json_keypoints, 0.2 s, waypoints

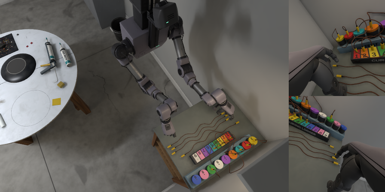R 629 -187 126, 0 9 -100, 97 -23 -2, 45, tips 15 6 122, 24 88 123, 5 43 75, -11 40 66, -27 37 60. L 751 207 128, 16 -3 -99, -85 -51 -12, 45, tips 15 -5 122, 24 -88 123, 5 -44 74, -11 -40 66, -27 -37 59. Base. Camera 747 -468 1367, -33 20 -92, 53 85 -1
{"right": {"points": [628.5, -197.7, 245.2, 597.5, -179.1, 126.3, 660.7, -193.9, 125.2], "thumb": [14.7, 5.7, 122.0], "index": [24.3, 87.6, 123.1], "middle": [5.0, 43.4, 74.6], "ring": [-11.3, 39.8, 65.8], "little": [-27.0, 37.5, 59.7]}, "left": {"points": [732.0, 211.1, 246.5, 723.4, 190.1, 124.2, 778.9, 223.6, 132.0], "thumb": [15.4, -5.3, 122.1], "index": [24.3, -87.5, 122.9], "middle": [5.0, -43.6, 74.1], "ring": [-11.3, -40.3, 66.0], "little": [-27.0, -37.5, 59.3]}, "base": [0.0, 0.0, 0.000]}

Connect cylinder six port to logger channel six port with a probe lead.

{"right": {"points": [642.9, -188.8, 231.5, 611.0, -187.2, 111.4, 673.8, -201.4, 111.8], "thumb": [14.6, 5.9, 122.0], "index": [23.9, 87.5, 123.5], "middle": [5.0, 43.6, 73.9], "ring": [-11.5, 40.3, 65.6], "little": [-27.0, 37.1, 59.8]}, "left": {"points": [730.0, 208.1, 231.9, 712.9, 204.1, 108.7, 771.5, 232.2, 117.1], "thumb": [15.5, -4.8, 122.1], "index": [24.7, -87.4, 123.0], "middle": [5.0, -43.6, 73.9], "ring": [-11.7, -39.8, 65.6], "little": [-27.6, -39.0, 58.1]}, "base": [0.1, 0.0, 0.000]}
